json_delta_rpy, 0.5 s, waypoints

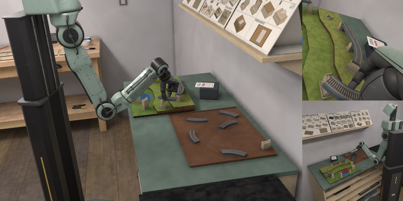R 445 320 119, -11 6 -99, 40 92 1, 13, tips 19 32 148, 21 76 150, 8 54 76, -14 52 67. Base. Camera 744 -1348 876, -21 88 -42, 98 20 -6

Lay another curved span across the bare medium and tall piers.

{"arm": {"position": {"x": -80.8, "y": 32.2, "z": -8.1}, "rotation": {"roll": 0.5, "pitch": 0.6, "yaw": 15.8}, "grip": 0.00, "thumb": {"thumb_x": 3.0, "thumb_y": 13.0, "thumb_z": -3.0}, "index": {"index_x": 2.0, "index_y": -14.0, "index_z": -4.0}, "middle": {"middle_x": -0.1, "middle_y": -0.7, "middle_z": 0.7}, "ring": {"ring_x": 0.0, "ring_y": 0.1, "ring_z": 0.0}}}
